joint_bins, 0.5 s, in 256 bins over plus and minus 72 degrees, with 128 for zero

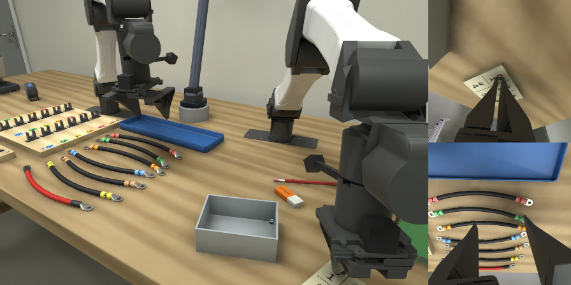R joints 52 33 65 82 88 48, 266 23 106, -4 0 -100, -6 100 1, 75. L joints -20 51 52 67 91 0, 504 467 26, 15 7 -99, -35 94 2, 7. Camera 839 429 344, -83 -36 -42, -39 92 0

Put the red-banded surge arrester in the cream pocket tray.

128 128 128 128 128 128 255 128 127 128 128 128 128 11
